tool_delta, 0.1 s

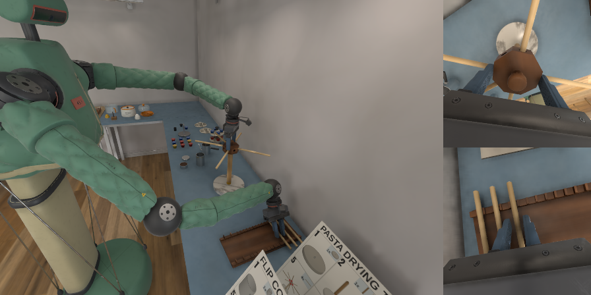R 286 764 603, 20 85 -49, -92 0 -39, 23. L 65 495 956, 0 100 0, -35 0 -94, 83. Base. Camera 789, 1 48 88, 100 -3 0

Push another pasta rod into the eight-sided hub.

R499500499500500500477 L500501496500500508490 B500500500
